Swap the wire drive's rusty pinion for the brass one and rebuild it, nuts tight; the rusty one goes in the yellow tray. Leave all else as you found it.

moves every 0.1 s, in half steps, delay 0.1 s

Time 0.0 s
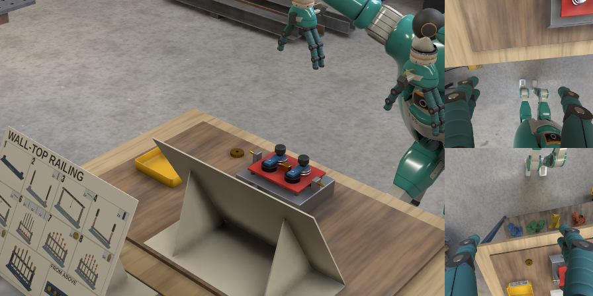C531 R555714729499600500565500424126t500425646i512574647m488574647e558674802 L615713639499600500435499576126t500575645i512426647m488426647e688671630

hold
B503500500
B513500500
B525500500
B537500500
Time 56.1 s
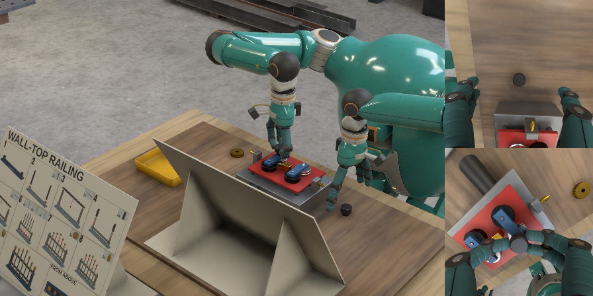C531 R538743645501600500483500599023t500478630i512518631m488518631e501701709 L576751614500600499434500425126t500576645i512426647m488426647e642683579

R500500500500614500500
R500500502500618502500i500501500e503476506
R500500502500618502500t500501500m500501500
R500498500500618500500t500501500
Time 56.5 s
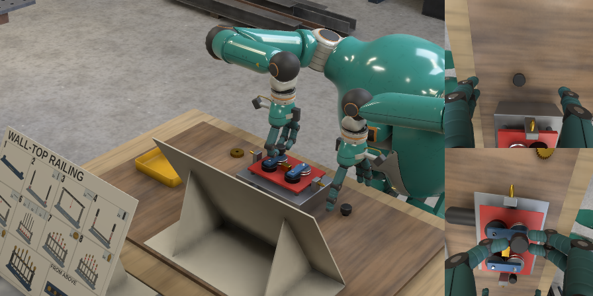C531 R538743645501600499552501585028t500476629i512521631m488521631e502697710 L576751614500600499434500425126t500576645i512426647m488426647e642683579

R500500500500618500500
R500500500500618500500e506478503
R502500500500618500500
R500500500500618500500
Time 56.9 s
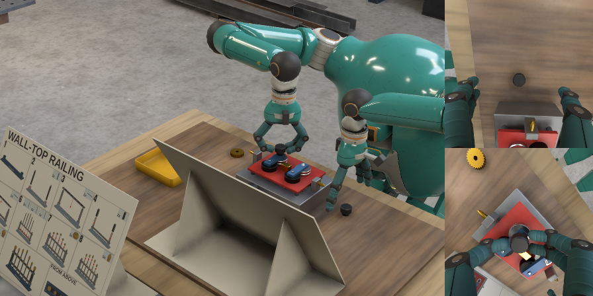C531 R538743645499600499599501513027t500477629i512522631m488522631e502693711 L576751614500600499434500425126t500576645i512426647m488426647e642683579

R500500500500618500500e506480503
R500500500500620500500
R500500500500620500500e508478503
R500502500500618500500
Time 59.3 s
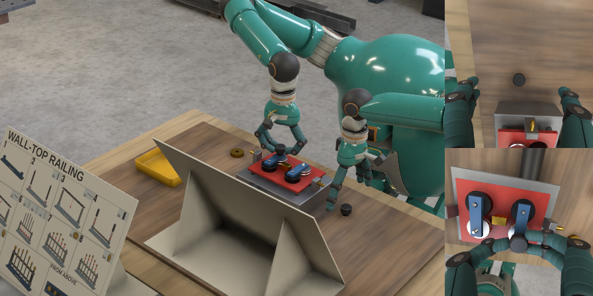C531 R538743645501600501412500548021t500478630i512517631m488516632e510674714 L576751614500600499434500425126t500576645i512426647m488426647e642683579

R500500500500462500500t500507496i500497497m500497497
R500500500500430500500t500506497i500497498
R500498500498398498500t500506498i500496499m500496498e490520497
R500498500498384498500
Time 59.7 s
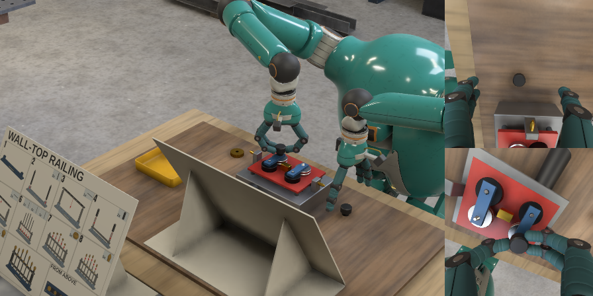C531 R538743645500600501400500509019t500480629i512516630m488516630e509676713 L576751614500600499434500425126t500576645i512426647m488426647e642682579

R500498500498382500500t500506498i500495499m500495499
R500500500500382500500t500507497i500495498m500494498e492518495
R498500500500382500500i500494497
R500500500500382500500t500508496i500493497m500493497
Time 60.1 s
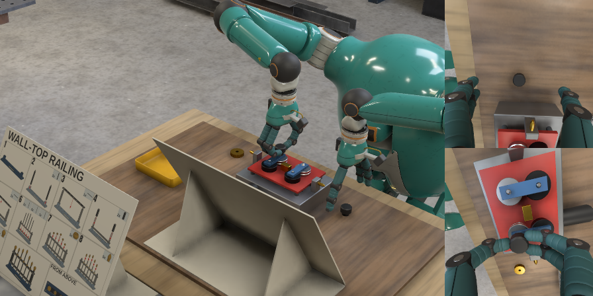C531 R538743645500600501431500428019t500480629i512516630m488516631e507681713 L576751614500600499434500425126t500576645i512426647m488426647e642683579

R500500500500382500500e492520495
R500500500500382498500
R500498500500382498500e492520499
R500498500500382500500
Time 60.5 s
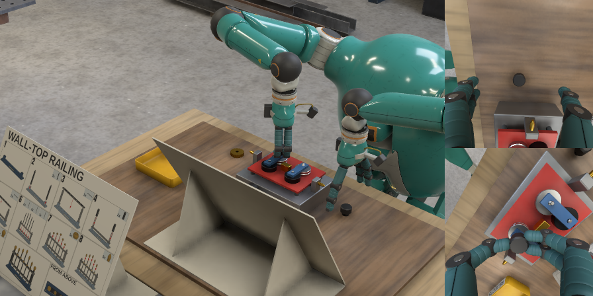C531 R538743645499600500513500401018t500480629i512516630m488516631e505686712 L576751614500600499434500425126t500576645i512426647m488426647e642682579

R500498500500380500500e494518497
R500500500500382500500
R500500500500382500500e494518497
R500500500500382498500
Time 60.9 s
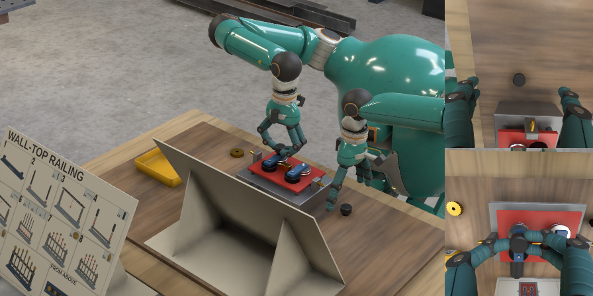C531 R538743645499600499586501448018t500480629i512516630m488516631e503690711 L576751614500600499434500425126t500576645i512426647m488426647e642683579

R500500500500380498500e496514498
R500498500500380500500
R500498500500382500500
R500500500500382500500e496520496
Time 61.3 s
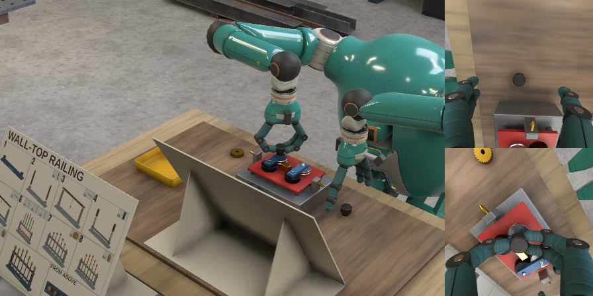C531 R538743645500600499594501535018t500480629i512516631m488516631e502694711 L576751614500600499434500425126t500576645i512426647m488426647e642682579

R500498500500380500500
R500498500500382500500e499516494
R498498500500382498500
R498500500500382498500e498514496
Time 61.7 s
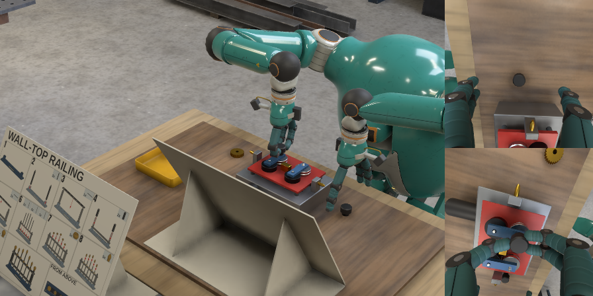C531 R538743645500600499541500591018t500480629i512516631m488516631e502698710 L576751614500600499434500425126t500576645i512426647m488426647e642683579

R500498500498390500500
R500498500498432500500
R498500500500474500500
hold
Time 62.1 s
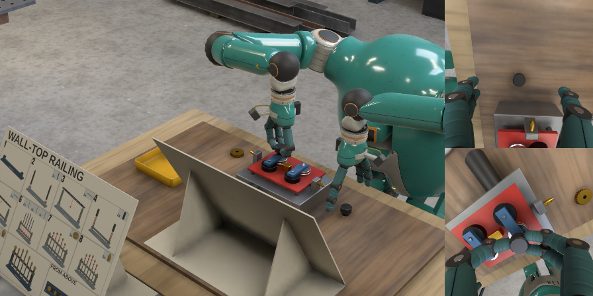C531 R538743645501600500468501595018t500480629i512516630m488516631e501701709 L576751614500600499434500425126t500576645i512426647m488426647e642683579

hold
R498498500500506500500t500506498i500495498m500495498
R498498500500512500500t500502499i500498499m500498499
R498500500500522500500t500499500i500501500m500501500
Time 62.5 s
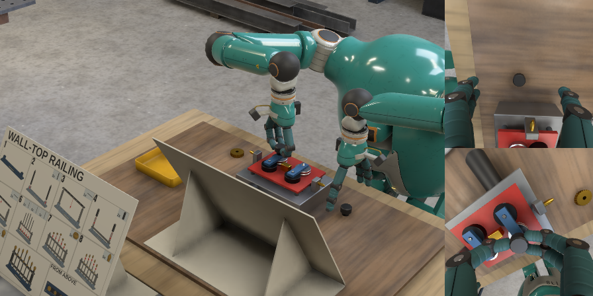C531 R538743645501600500469501595019t500480629i512516631m488516631e501701709 L576751614500600499434500425126t500576645i512426647m488426647e642683579

R500500500500536500500t500498500i500502500m500502500
R500500500500570500500t500497500i500504500m500503500e499486506
R500500500500602500500t500497500i500504500m500503500
R500500500500616500500t500497500
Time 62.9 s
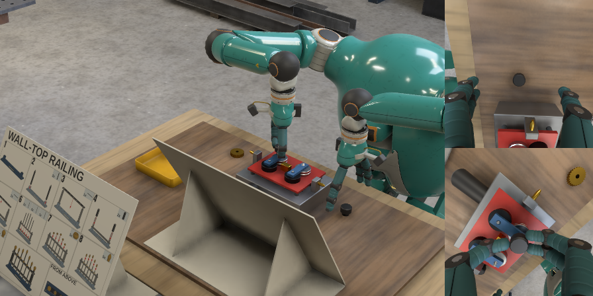C531 R538743645501600499500501600023t500478630i512518631m488518631e501700709 L576751614500600499434500425126t500576645i512426647m488426647e642682579

R500502500500618500500t500499500e501482508
R500500500500618500500t500501500i500502500m500502500
R500498502502620500500m500502499
R502498500500618500500m500501499e506476503
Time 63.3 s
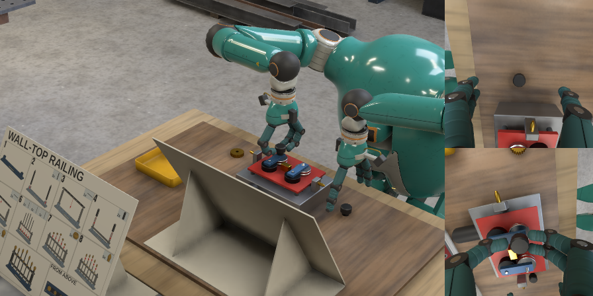C531 R538743645500600499584501554028t500476629i512521631m488521631e502696711 L576751614500600499434500425126t500576645i512426647m488426647e642683579

R500500500500618500500
R500500500500618500500
R500502500502618500500e506480503
R500500500500618500500
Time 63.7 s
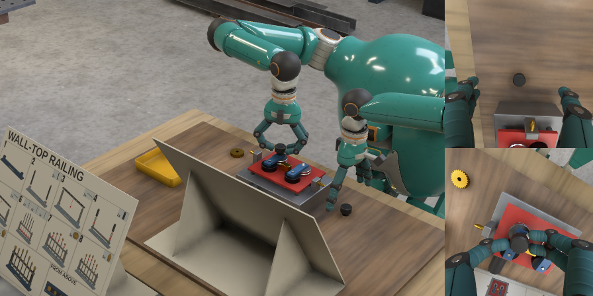C531 R538743645499600499598500479028t500477629i512522631m488522630e503692711 L576751614500600499434500425126t500576645i512426647m488426647e642682579

R500500500500620502500
R500500500500618500500e508480501
R500500500500618500500
R500498500500618500500
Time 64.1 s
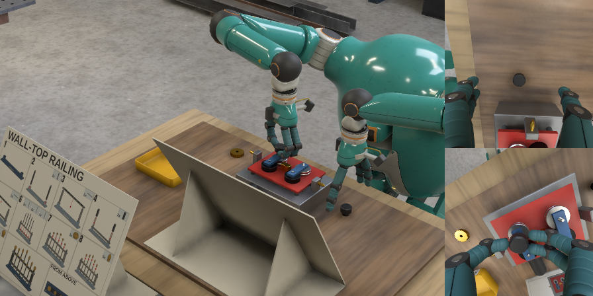C531 R538743645499600500544500410028t500477629i512522631m488522630e504688712 L576751614500600499434500425126t500576645i512426647m488426647e642683579

R500498500500618500500e508478503
R500500500502618500500
R500500500500618500500
R500502500500618500500e510476505
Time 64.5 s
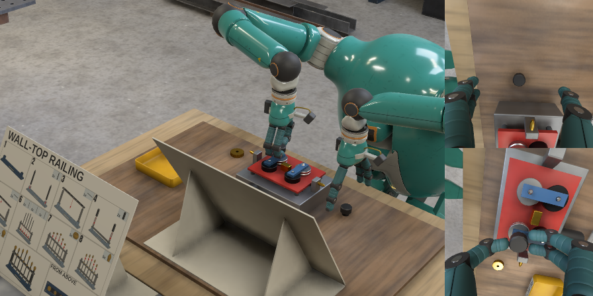C531 R538743645499600501458501409028t500477629i512522631m488522630e506683712 L576751614500600499434500425126t500576645i512426647m488426647e642682579

R500500500500620500500
R500500500502620500500
R500500500502610500500e512478503
R500500500500568502500
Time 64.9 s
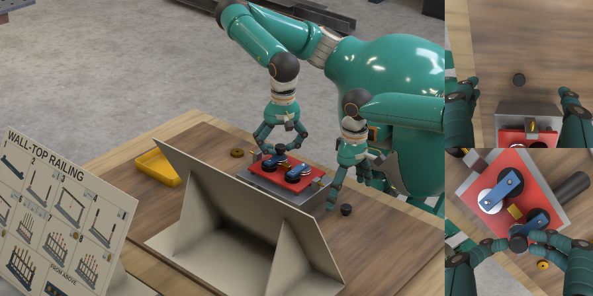C531 R538743645501600501401501488028t500477630i512522631m488522630e508679713 L576751614500600499434500425126t500576645i512426647m488426647e642682579

hold
R500500500500502500500
hold
Rt500505500i500495500m500496500
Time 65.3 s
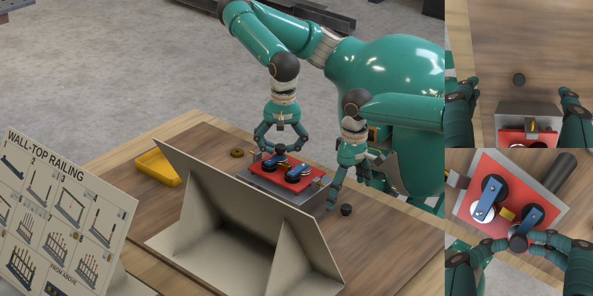C531 R538743645500600501400500507028t500477630i512522631m488522630e509676714 L576751614500600499434500425126t500576645i512426647m488426647e642683579

Rm500495500
R500500500500498500500t500500499i500495500
R500500500500496500500t500498500i500495500m500495500
R498500500500492500500i500495500m500501500
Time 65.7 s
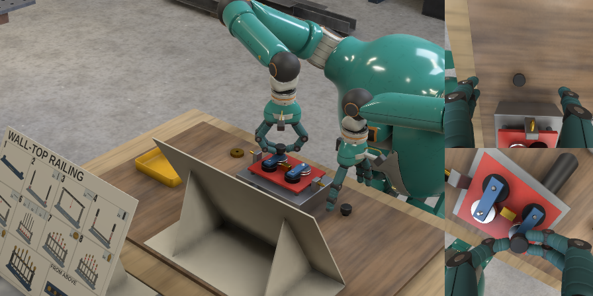C531 R538743645500600501400500506022t500479630i512517631m488518631e509676713 L576751614500600499434500425126t500576645i512426647m488426647e642683579

R500500500500480500500t500501500i500499500m500500499
R502500500500464500500t500504498i500498498m500498499
R502500500500430500500t500507497i500497497m500495498
R500500500500398500500t500505498m500496499e492516497
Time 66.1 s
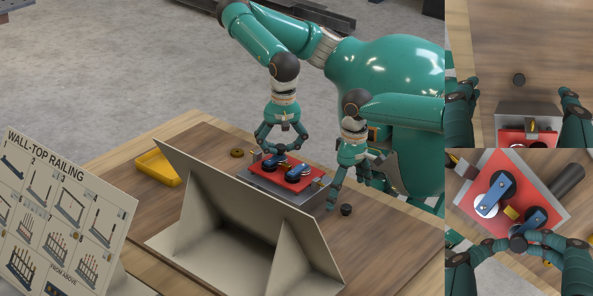C531 R538743645500600501401500484021t500479629i512516631m488517630e508678713 L576751614500600499434500425126t500576645i512426647m488426647e642683579

R500500500500384498500i500496498
R500498500500382498500t500505498i500495498m500496499
R500500500498382500500t500506497m500495498e490520501
R500500500498380500500t500507496i500494497
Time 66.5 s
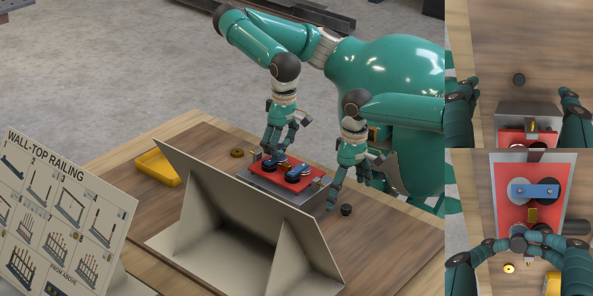C531 R538743645500600501448501414019t500479629i512516630m488516630e506683712 L576751614500600499434500425126t500576645i512426647m488426647e642683579

R500498502500382500500
R498500500500382500500t500508496i500493497m500493497e494516497
R498500500500382498500t500508497
R500498500500382498500
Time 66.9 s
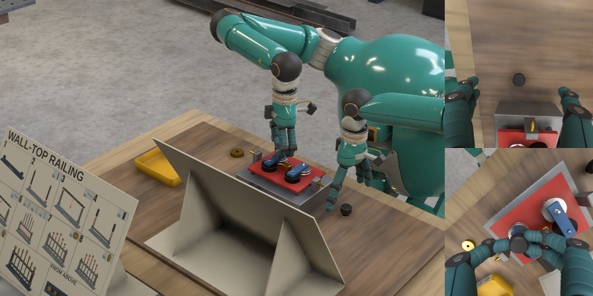C531 R538743645499600500536500407019t500480629i512515630m488516630e504687712 L576751614500600499434500425126t500576645i512426647m488426647e642683579

R498498500500382500500e494518497
R498498500500380500500
R500500500500382500500
R500500500500382500500e496514498
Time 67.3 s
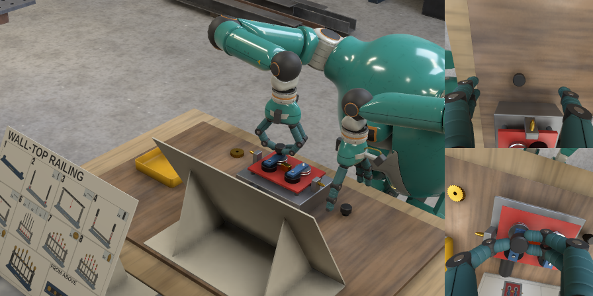C531 R538743645499600499591501459018t500480629i512516631m488516630e503691711 L576751614500600499434500425126t500576645i512426647m488426647e642683579

R500500500500382500500
R500500500500382498500
R500498500500380498500e496520496
R500500500500382500500
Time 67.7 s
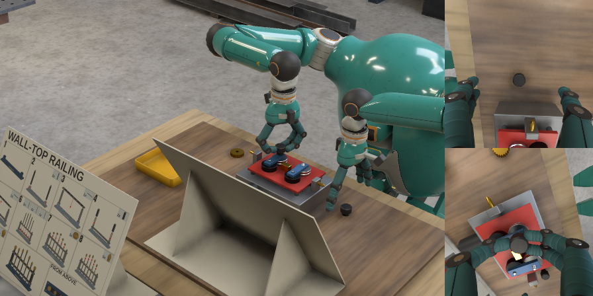C531 R538743645500600499583500555018t500480629i512516631m488516630e502696711 L576751614500600499434500425126t500576645i512426647m488426647e642682579

R500498500500382500500e498514496
R498498500500382500500
R500498500500382500500e498514496
R500500500500388500500
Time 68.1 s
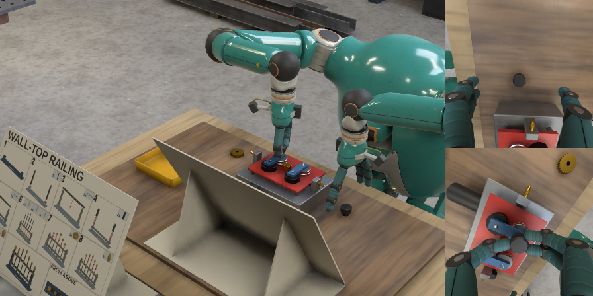C531 R538743645501600500509500600018t500480629i512516631m488516630e501699709 L576751614500600499434500425126t500576645i512426647m488426647e642683579

R500500500500432498500
R498500500500476498500
R498500500500496500500t500506497i500494497m500494497
Ri500494498
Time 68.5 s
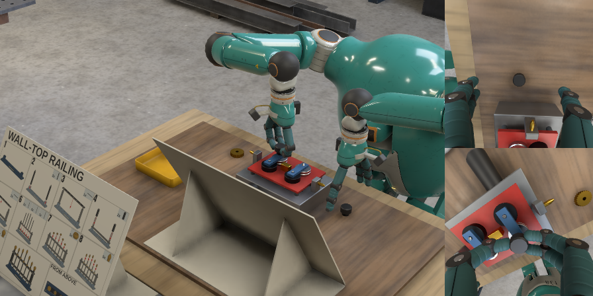C531 R538743645501600500467500594018t500480629i512515631m488516630e501702709 L576751614500600499434500425126t500576645i512426647m488426647e642683579

Rt500504498i500495498m500495498
R500498500500504500500t500502499i500498499m500498499
R500500500500510500500t500499500i500501500m500501500
R500500500500522500500t500498500i500502500m500502500
R500500500500538500500t500497500i500504500m500503500e500488504
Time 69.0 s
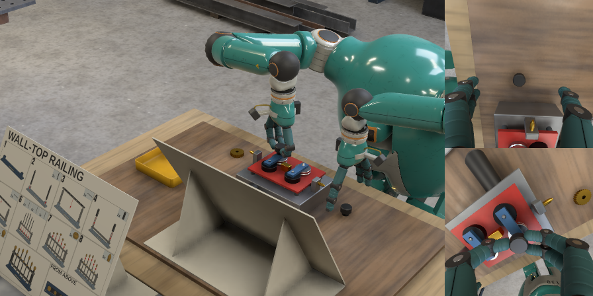C531 R538743645501600500471500596020t500479629i512516631m488517631e501702709 L576751614500600499434500425126t500576645i512426647m488426647e642683579

R500500500500570500500t500497500i500504500m500503500
R500500500500600500500
R500502500500614500500t500499500i500503500m500503500e501484506
R500500500500618500500t500501500m500502500
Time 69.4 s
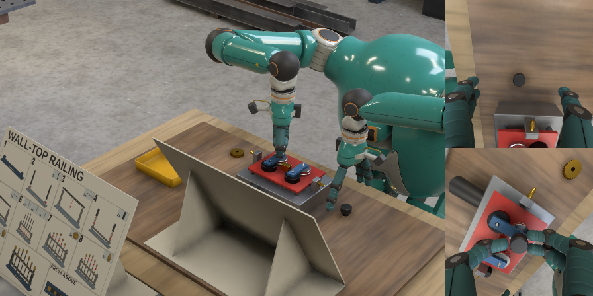C531 R538743645501600499521501598027t500476629i512520631m488520631e501699710 L576751614500600499434500425126t500576645i512426647m488426647e642683579

R500498500500620500500
R500500500502618500500e504480504
R500500500502618500500
R500500500500618502500
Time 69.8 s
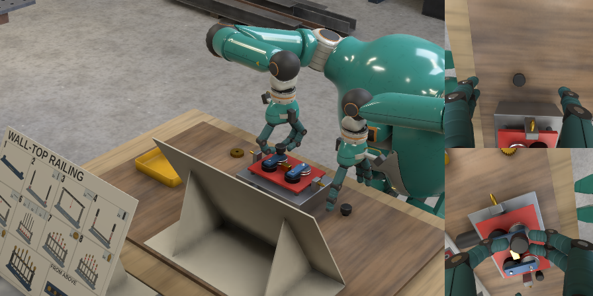C531 R538743645500600499590500544028t500477629i512522631m488522631e502695711 L576751614500600499434500425126t500576645i512426647m488426647e642683579

R500500500500618502500e503480506
R502500500500618500500
R502498500500620500500
R500500500500618500500e508476503
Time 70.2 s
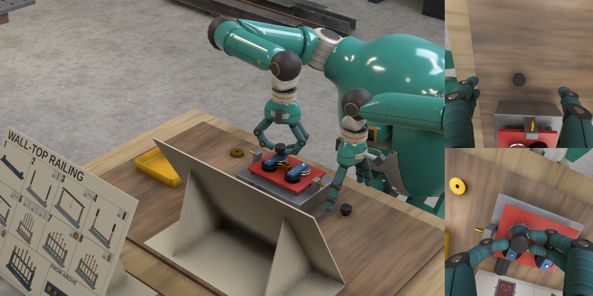C531 R538743645499600499591501458028t500477629i512522631m488522631e503691711 L576751614500600499434500425126t500576645i512426647m488426647e642683579

R498500500500618500500
R500500500500620500500
R500500500500618500500
R500500500500618500500e510476501
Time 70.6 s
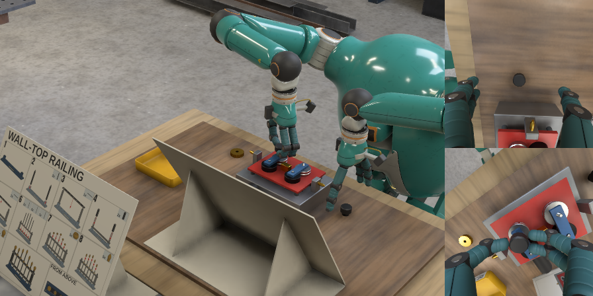C531 R538743645499600500523500403028t500477629i512522631m488522631e504687712 L576751614500600499434500425126t500576645i512426647m488426647e642683579

R500500500500618500500
R500500500500618500500
R500500500502618500500e510478503
R500500500502618500500
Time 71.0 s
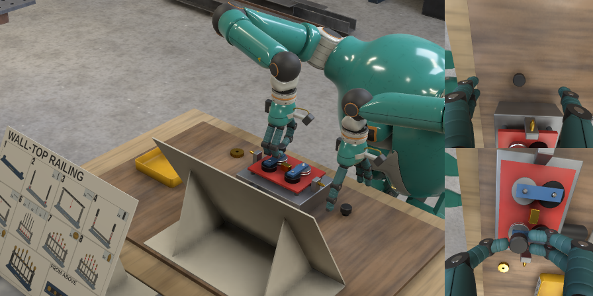C531 R538743645500600501438500421028t500477629i512522631m488522631e506683713 L576751614500600499434500425126t500576645i512426647m488426647e642683579

R500500500500620502500
R500500500500618502500e512474505
R500500500500618500500
R500500500500610500500
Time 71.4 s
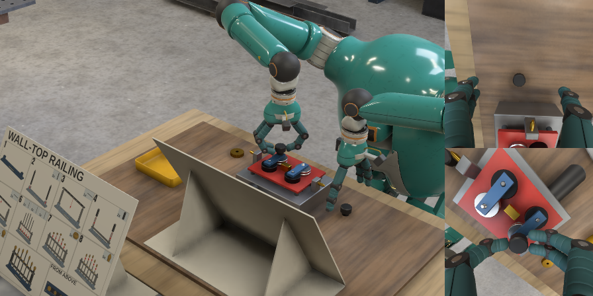C531 R538743645500600501401500488028t500477629i512522631m488522631e508677713 L576751614500600499434500425126t500576645i512426647m488426647e642683579

R500500502502568500500
R500498500500524500500
R500500500500504500500e504494500
hold
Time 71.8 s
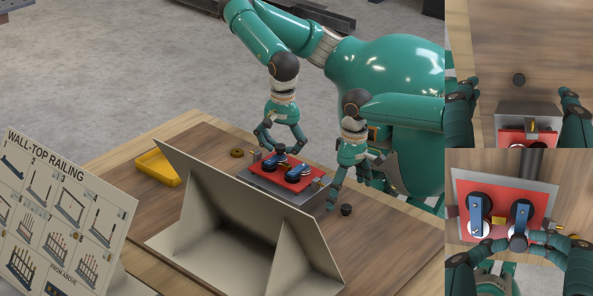C531 R538743645501600500413501550028t500477629i512522631m488522631e510675714 L576751614500600499434500425126t500576645i512426647m488426647e642682579

hold
R500500500500498500500t500505500i500495500m500495500
Rt500506500
R500500500500496500500t500501500i500494500m500495500
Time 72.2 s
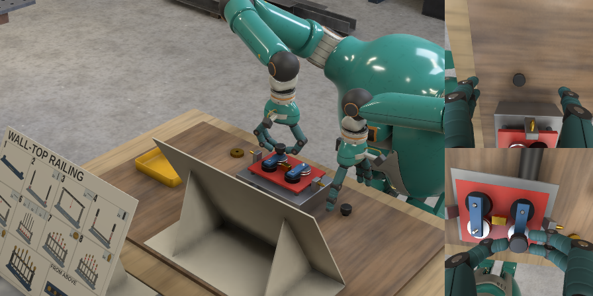C531 R538743645501600501413500550026t500478630i512521631m488521631e510674714 L576751614500600499434500425126t500576645i512426647m488426647e642683579

R498500500500490500500i500494500m500495500
R498500500500480500500t500501499i500498499m500498499
R500500500500464500500t500505497i500497497m500497498
R500502500500430500500t500509496i500496497m500496497
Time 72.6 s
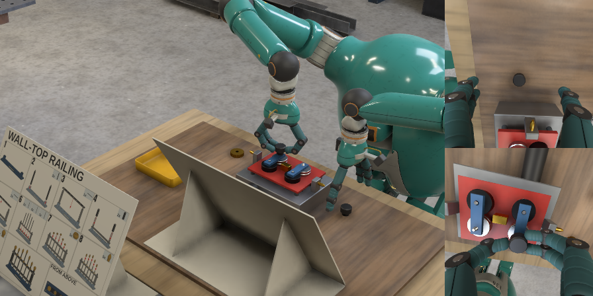C531 R538743645501600501410500543021t500478630i512516632m488516631e510674714 L576751614500600499434500425126t500576645i512426647m488426647e642683579

R500500500498398500500i500495497m500495497e490518499
R500500500498386498500t500509496i500494497m500494497
R500500500500382500500
R498498500500382500500e493520493
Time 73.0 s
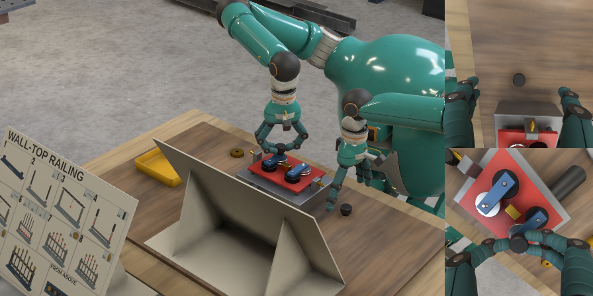C531 R538743645500600501403500476019t500480629i512516630m488516630e508679713 L576751614500600499434500425126t500576645i512426647m488426647e642683579

R498498500500380498500
R500498500500382498500e492520495
R500500500498382500500
R500500500498382500500e494516497
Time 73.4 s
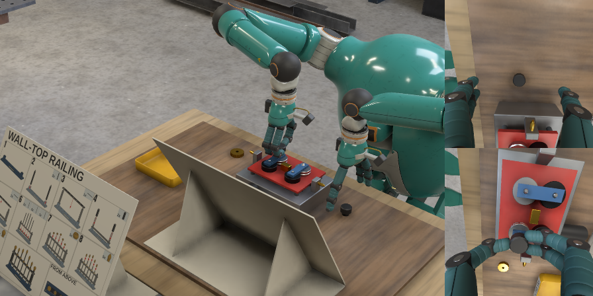C531 R538743645500600501449501414019t500480629i512516630m488516630e506684712 L576751614500600499434500425126t500576645i512426647m488426647e642683579

R498498500500382500500
R500498500500380500500
R500498500500382498500e494518497
R500500500500382498500
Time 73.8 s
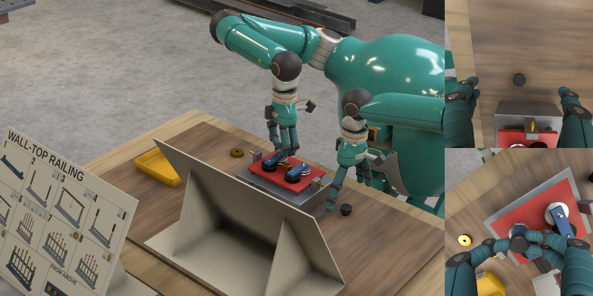C531 R538743645499600500546500411019t500480629i512516630m488516630e504688712 L576751614500600499434500425126t500576645i512426647m488426647e642683579

R500498500500382500500
R500498500500382500500e496516496
R500500500500380500500
R500498500500382500500
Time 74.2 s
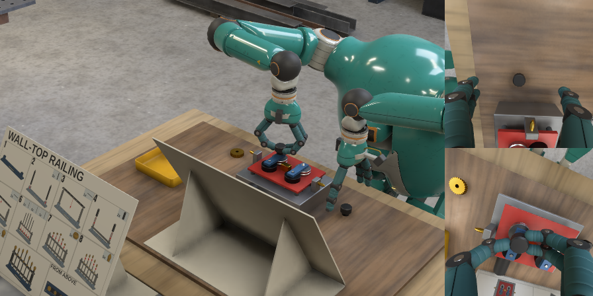C531 R538743645499600499598500480019t500480629i512517631m488516630e503692711 L576751614500600499434500425126t500576645i512426647m488426647e642683579

R500498500500382500500e496518496
R500498500500382500500
R500498500500380500500e498510498
R500500500500380498500
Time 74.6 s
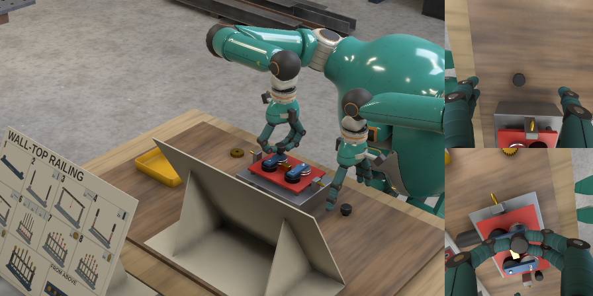C531 R538742645500600499577501564019t500480629i512516630m488516630e502697710 L576751614500600499434500425126t500576645i512426647m488426647e642683579

R500496500500382500500
R500496500500382500500e499514494
R500496500500390500500
R500498500500432500500
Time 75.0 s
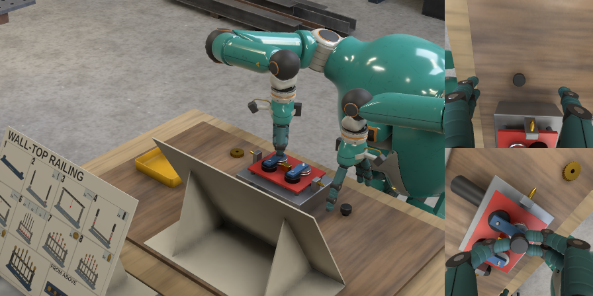C531 R538742645501600500497500600019t500480629i512516630m488516630e501700709 L576751614500600499434500425126t500576645i512426647m488426647e642683579

R500502500500476500500
hold
R500498500
hold
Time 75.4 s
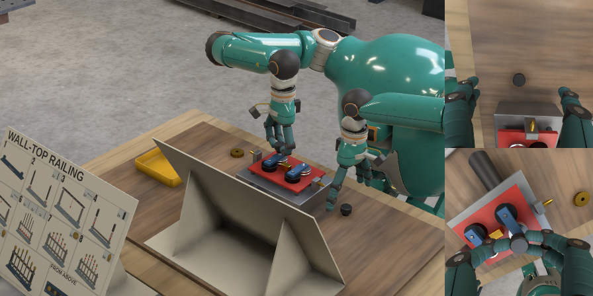C531 R538742645501600500467501594019t500480629i512516630m488516630e501701708 L576751614500600499434500425126t500576645i512426647m488426647e642682579

hold
R500484500 L500484500
R494470501500504500500 L498466500
R471464509500516500500 L491442507
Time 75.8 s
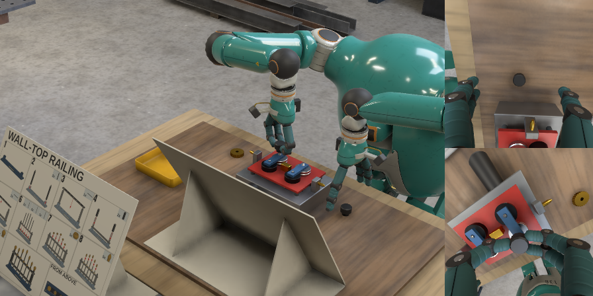C531 R538741645501600500467501594019t500480629i512516630m488516630e502701708 L576751614500600499434500425126t500576645i512426647m488426647e642682579

R444468519500532500500e489480537 L479428514e484468519
R421480527500546500500e483484553 L453440532e453464526
R407494532500556500500 L429460548
R403508531500564500500 L417482555
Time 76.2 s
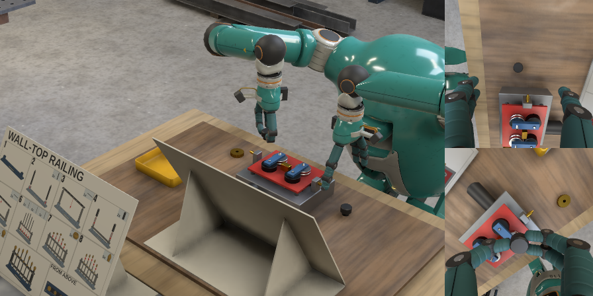C531 R527734648501600499489501599019t500480629i512516630m488516630e500697716 L571737618500600499434499425126t500576645i512426647m488426647e637676583

R407520528500566500500 L415496557
R430548522500566500500 L415500557
R454576516500562500500e487530533 L417504555
R477592508502552502500e492530521 L434528542500498502500
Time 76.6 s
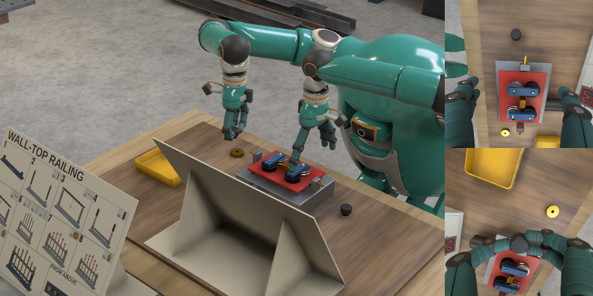C531 R509737654501600499532501595019t500480629i512516630m488516630e496700727 L554734628501600499434500425126t500576645i512426647m488426647e616674592

R494592501500542502500 L453554530e452516524
R502578498500526500500t500507497i500493497 L479562514
R500562500500512500500 L494556503
R500546500 L500546498
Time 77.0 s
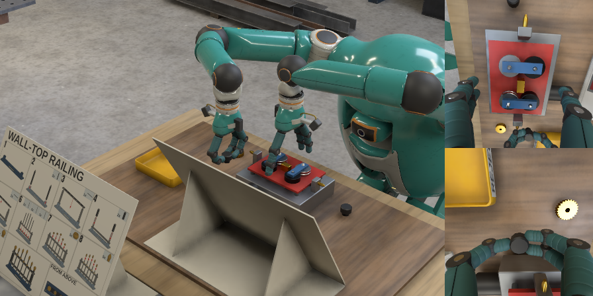C531 R504758655500600499565500576019t500480629i512516630m488516630e494707730 L541744637500600499435499424126t500576645i512426647m488426647e604677598

R502528500 L500530500
R502514500 L502514500
hold
hold
